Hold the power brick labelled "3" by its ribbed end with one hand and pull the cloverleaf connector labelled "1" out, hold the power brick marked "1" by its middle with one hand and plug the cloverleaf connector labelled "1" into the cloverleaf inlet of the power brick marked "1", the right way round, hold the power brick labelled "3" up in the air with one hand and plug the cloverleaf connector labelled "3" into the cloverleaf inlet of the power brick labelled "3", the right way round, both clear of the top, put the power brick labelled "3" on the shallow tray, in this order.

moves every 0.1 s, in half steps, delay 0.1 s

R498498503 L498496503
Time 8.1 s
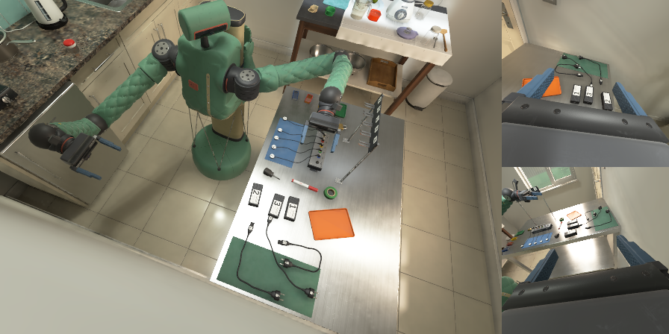C562 R388683345591528470468504405110e306756444 L576683367472531409404500529110e637706528

R498496503 L498494503
R498490503e504494498 L498490503e503490492
R499482502e504486498 L501482503e503482492
R501474503e504478498 L501474503e503474492
R500468504e504472498 L500468504e503466492
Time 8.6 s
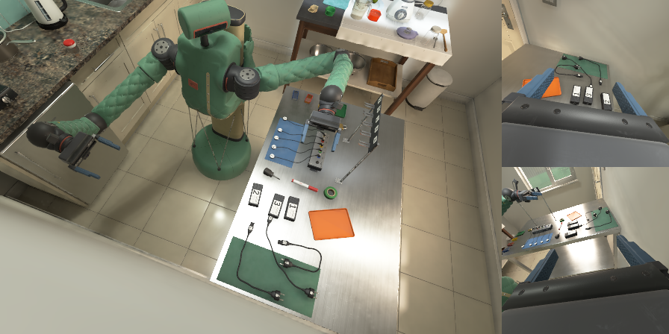C562 R388680345591528470468504405110e306755444 L576681367472531409404500529110e637705528

R498462503e504466498 L498460503e503458492
R498456503e502460497 L498454503e503454492
R498448503e503454495 L498448503e503454488
R498444503e504452493 L498446503e503452488
R501446503e504452493 L501446503e505452489
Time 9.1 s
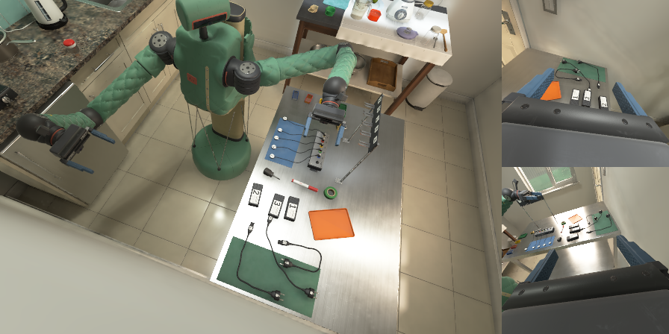C562 R388669345591528470468504405110e306745443 L576670367472531409404499529110e637695528

R501454503e502458497 L501452503e504454490
R498460503e504464498 L498458503e503458492
R498460503e504464498 L498460503e503458492
R498456503e504460498 L498456503e503456492
R500456504e504460498 L500456504e503456492
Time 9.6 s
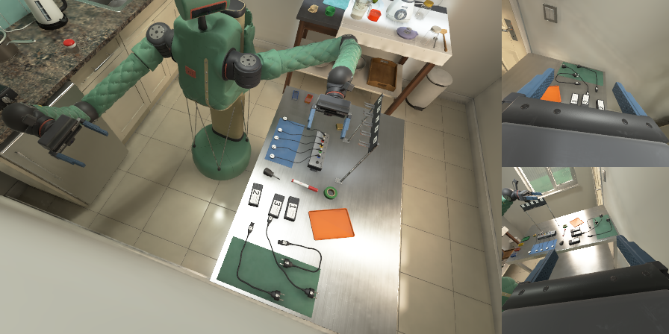C562 R388658345591528470468504405110e306733443 L576659367472531409404499529110e637684528

R500456504e504458498 L500454504e503454492
R500454504e504456498 L500452504e503452492
R498450503e505454496 L498450503e504450490
R498452503e505456496 L498452503e504450490
R499452502e503454495 L499450502e504450490
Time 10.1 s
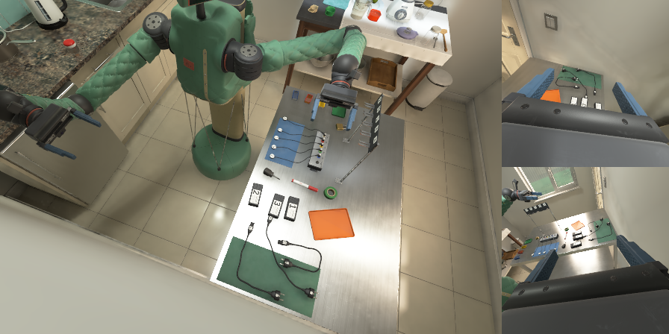C562 R388646345591528470468504405110e306722443 L576647367472531409404499529110e637672528

R499458502e502460497 L501456503e503454492
R498460503e505464496 L500460504e504458490
R500454504e505460496 L498456503e504456490
R500452504e505458496 L498454503e504454490
R498456503e504458498 L500454504e504454490
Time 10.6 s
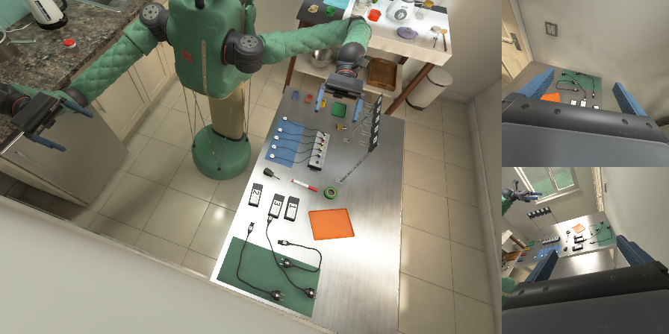C562 R388635345591528470468504405110e306710443 L576636367472531409404499529110e637661528

R498456503e504458498 L500454504e503452492
R498454503e502456497 L498452503e504450490
R500454504e503458495 L498454503e504452490
R498458503e505462496 L498458503e504458490
R498458503e505462496 L500458504e504458490
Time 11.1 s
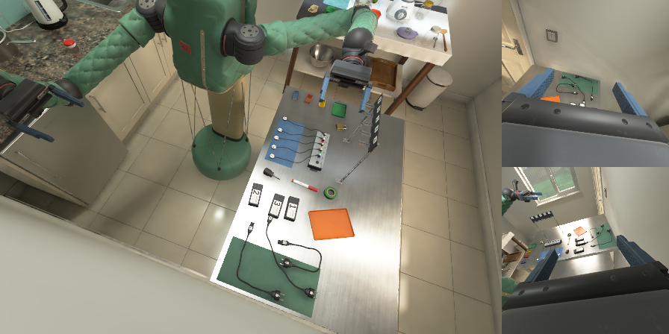C562 R388624345591528470468504405110e306699443 L576624367472531409404500529110e637649528

R500458504e504460498 L500458504e504456490
R500456504e505460496 L500454504e504454490
R498454503e505458496 L498454503e505454489
R498450503e505454496 L498450503e505450489
R498450503e505454496 L498450503e504448490
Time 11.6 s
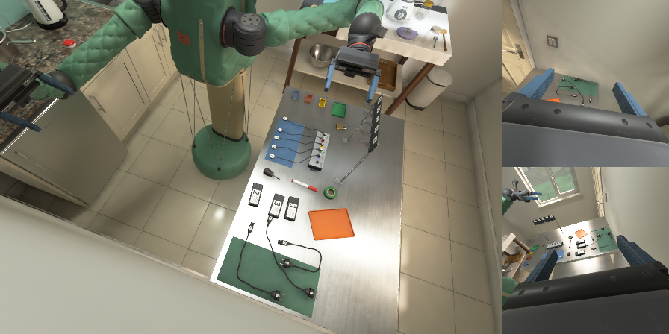C562 R388612345591528470468504405110e306688443 L576613367472531409404499529110e637639528

R500454504e505456496 L500452504e504450490
R500452504e505454496 L500450504e504450490
R497454505e504456498 L500452504e504450490
R497456505e504458498 L498456503e504450490
R498464503e506464499 L498464503e503454492
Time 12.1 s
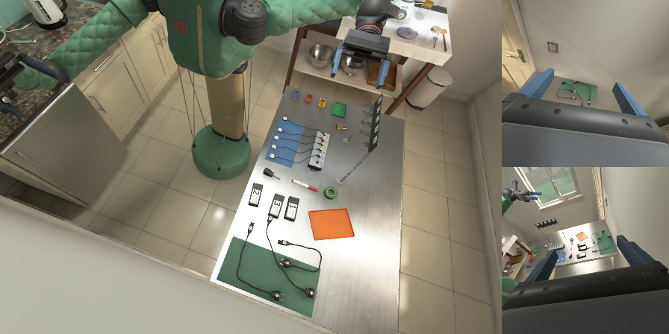C562 R388600345591528470468504405110e306676443 L576601367472531409404499529110e637626528

R498472503e504472498 L498470503e503464492
R500480504e505482496 L500480504e504476490
R500488504e506490494 L500486504e505486489
hold
R498496503
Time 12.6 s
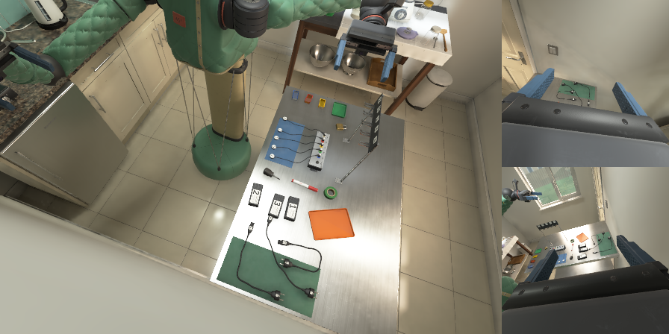C562 R388595345591528470468504405110e306669444 L576596367472531409404500529110e637619529

hold
hold
hold
R510508504504502498460 L491514499502498497460
R521520501508504498460 L481534493504496493460
R536538499517508496460 L468556483508496491460
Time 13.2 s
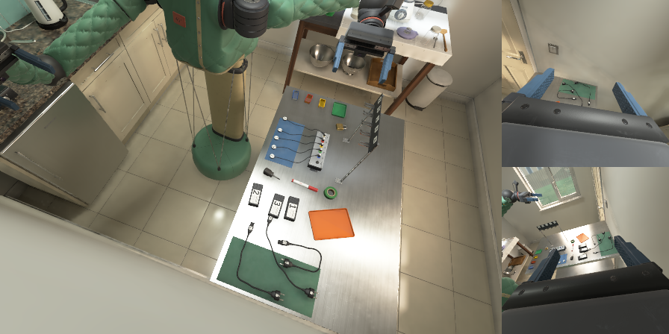C562 R390597345591528470467506406091e306670444 L575598366473532409404501528110e637618528

R548548499520510494464 L460574477511494490460e513464449
R555560499523512493500 L458584473512492489470e518474433
R558560498525512494500 L458584473511492486500e521486421
R558560498525512494500 L457584475511492486500
R558562501526512493500 L455586477513492487500
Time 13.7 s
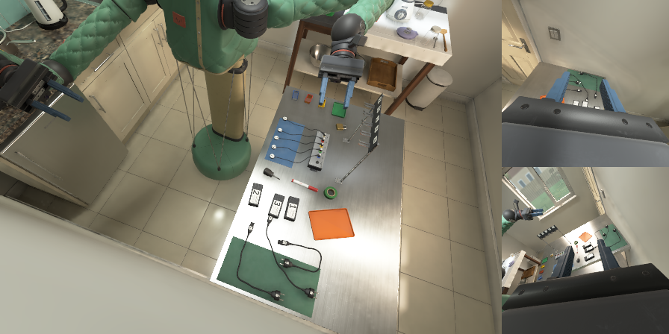C562 R404612343589530467458527413044e309677445 L564620359483543412403509523057e639610517

R557560500526512493500 L457582475513492487500
R558562501526512493500 L454586476513492487500
R558562498525512494500 L456586472513492487500
R558564498525512494500 L456586472513492487500
R559562499526512493500 L455586474513492487500
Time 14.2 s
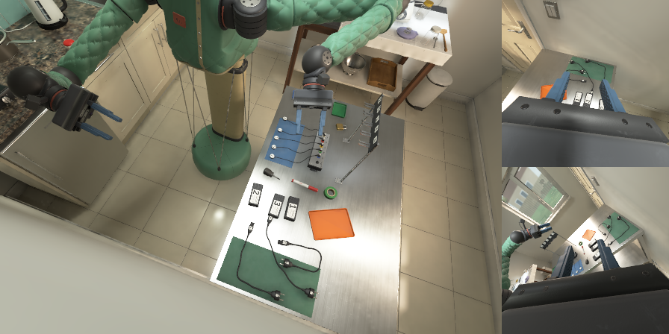C562 R420630341587533464452549427044e313684446 L553644351495555416403518517057e643610492

R557562500526512493500 L455584477513492487500
R557562500525512494500e534530491 L454584479511492486500
R557562500525512494500e538530488 L454584479511492486500
R557560500525512494500 L455584477513492487500
R554556501525512494500 L458582476513492487500
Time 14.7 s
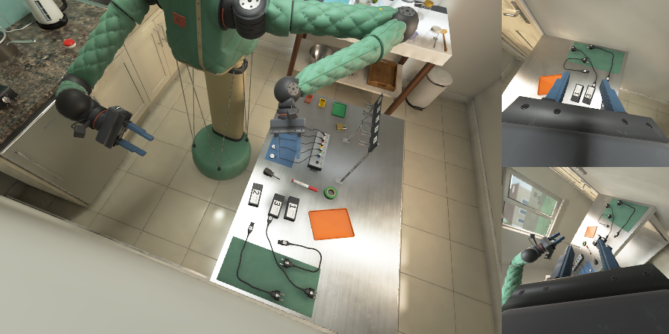C562 R435648340586536463449567447044e319691445 L541668344508563423405528513057e642614459

R549550500522512495500 L460574477510494487500
R539542501517510496500 L466562483509494489500
R531532503514506497500 L474550489508496491500
R521522504509504496500 L481532493506496494500
R514512504506504499500 L488516497
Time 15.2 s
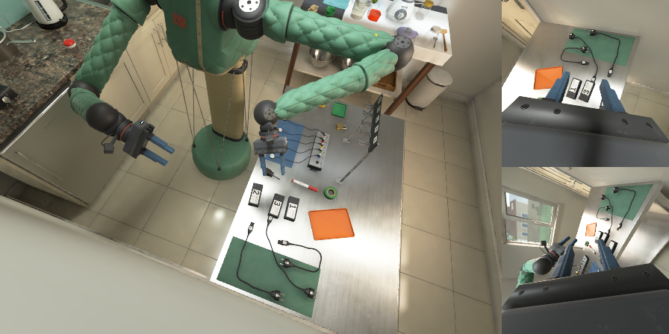C562 R447660338584539462448577464044e326697443 L533686338519569430408537511057e634623432

R507504504 L493506500
hold
hold
hold
hold
R498496503 L498496503
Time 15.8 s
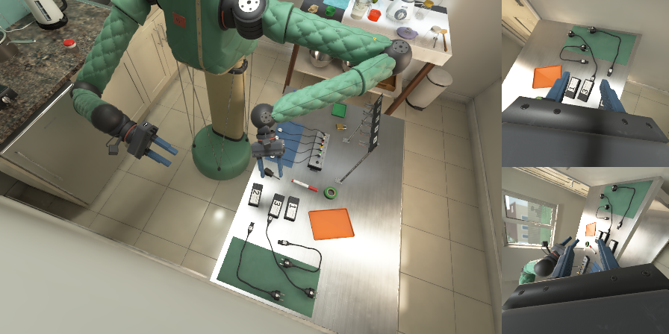C562 R448662339584539462448578466044e327698443 L532688337519569430408537511057e633625429

R497494505 L497492505501500498500
L499492506
hold
hold
hold
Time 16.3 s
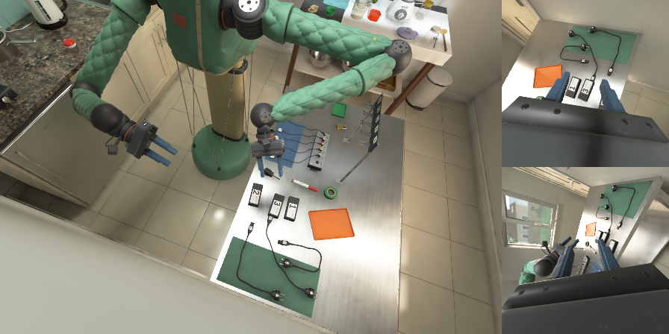C562 R448661339584539462448578466044e327698443 L531688338520569431408537511057e633625428

L483502497503496499503
L467510489506492499500
L443520478512488496500
L427526473518482494500
L421528472518480494500e412556372
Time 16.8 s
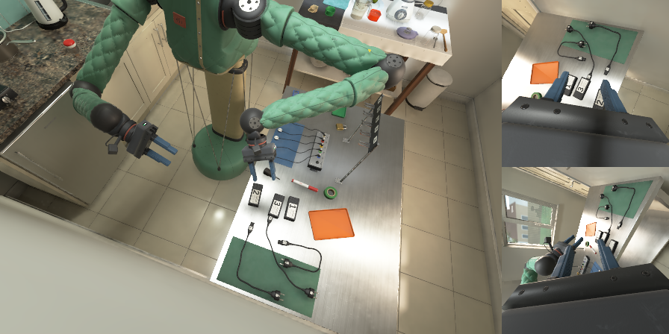C562 R448661339584539462448578466044e327698443 L523691334526573437408538507060e627630417

L423528473518480494500e412546384
L429524477515482495500
R500494507 L440518483514486497500
L451512488511488497500
L466508490507492497500
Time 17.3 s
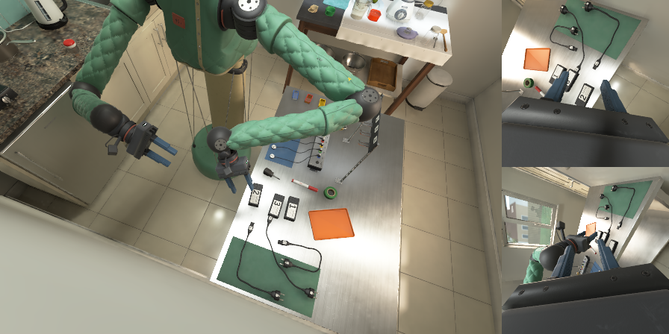C562 R448661339584539462448578466044e327698443 L505699327538580454409542498060e606642390

R500496504 L480506494503496499500
L489502498503498499500
hold
hold
hold
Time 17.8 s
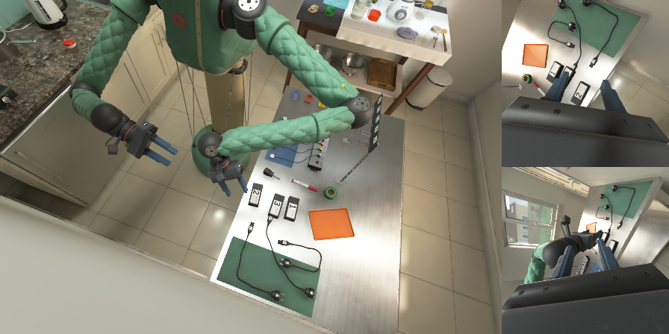C562 R448661339584539462448578466044e327698443 L501700326540581457410543497060e599645384

hold
hold
L500496504
hold
R498496503
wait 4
L498498503
L495498504
L493498503501502503500
L491500504
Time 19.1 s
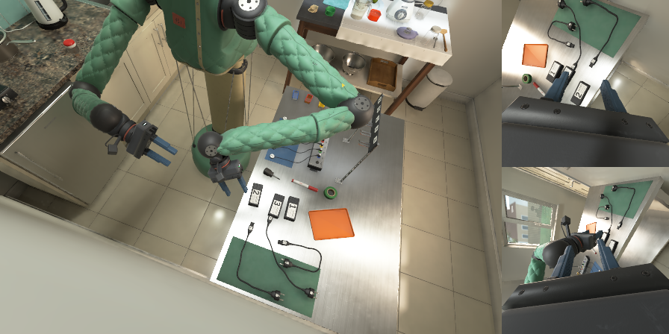C562 R448661339584539462448578466044e327698443 L500700326540581457410543497060e599645384

L490502505501504503500
L488502504502504501500e492520495
L488502504503504502500e489526495
L484506507502506504500e490524496
L482506506502506504500e492518495
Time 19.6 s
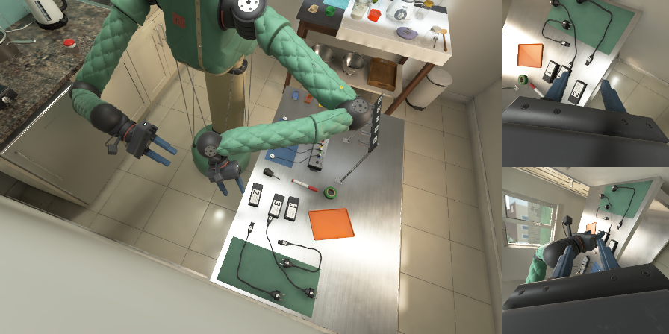C562 R448661339584539462448578466044e327698443 L498702326536583458409541501060e599647384

L481506507502506504500e487524494
R500496504 L480506506504508505500e490524496
L480506506503508507500e489526498
L480508506503508507500e491528499
L479508508503508507500e488532500
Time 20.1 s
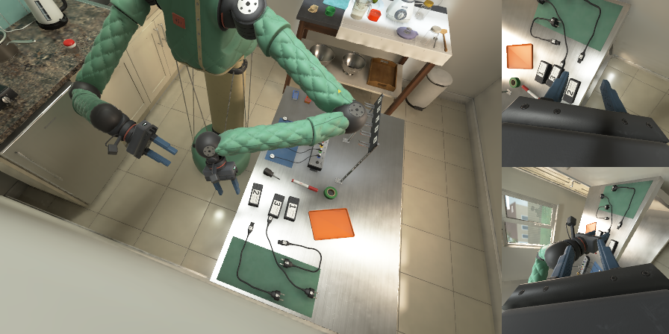C562 R448661339584539462448578466044e327698443 L493704327530586458407536508060e598652385

L477510507503508507500e488536500
L477510507503508507500e488534500
L478510510505510508500e489536503
L478510510505510508500e490540505
L479512508505508508500e491542506
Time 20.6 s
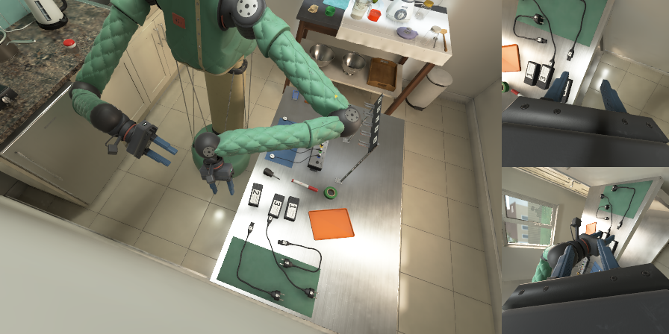C562 R448661339584539462448578466044e327698443 L487708328521589459406529517060e597660386

L480512509504508509500e490540508
L480510509502510508500e494540510
L480512509504510509500e493544512
L483512508504508509500e492546514
L487512509504508509500e494546517
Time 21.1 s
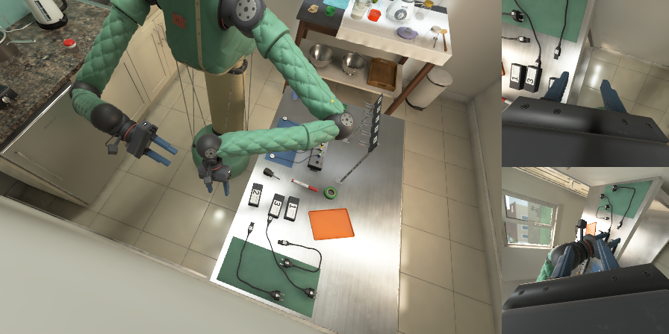C562 R448661339584539462448578466044e327698443 L482712330510592462406521526060e596669389

L487512509503508511500e494548520
L490514508503508511500e495548523
L493514507501508510500e497546524
L496512507502506508500e496548526
L499512506502506508500e493550526
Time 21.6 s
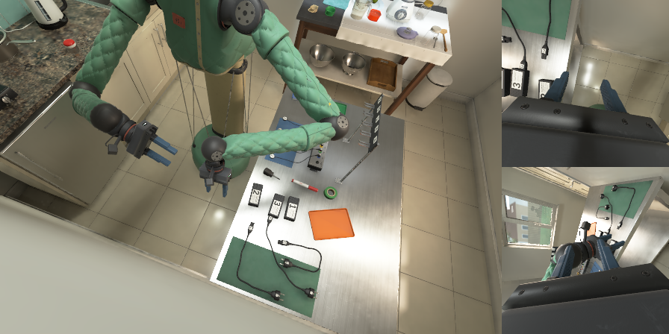C562 R448661339584539462448578466044e327698443 L480716331498593464406511533060e597680396

L503512507501506510500e497546531
L507514507501504510500e502546534
L510512506501504510500e501544536
L513514506499504509500e500544538
L517514503499504509500e501542540
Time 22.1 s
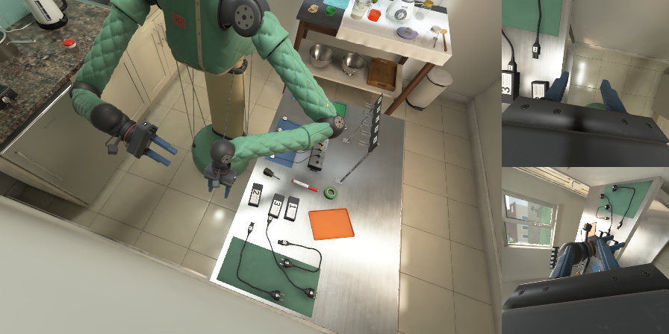C562 R448661339584539462448578466044e327698443 L481720332488593466407502538060e598691405

L521514504500502507500e502540539
L526514504500502507500e501540543
L528514504497502508500e503538544
L533514504496500507500e504536547
L537514504497500505500e505532545
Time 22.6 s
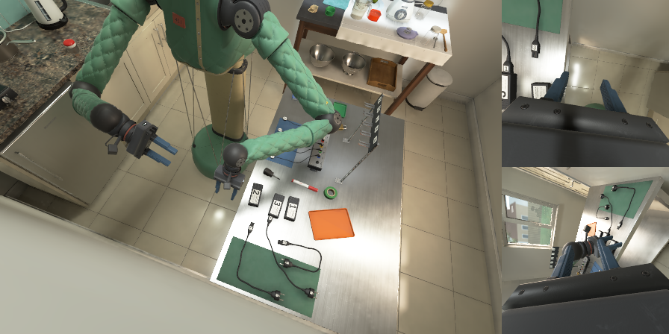C562 R448661339584539462448578466044e327698443 L488725333480592466408495540060e602700418

L539512506498500503500e505528545
L539512506498498503500e505528545
L543512506497498505500e505526548
L548512506e508522547
L548510506496498502500e507518545
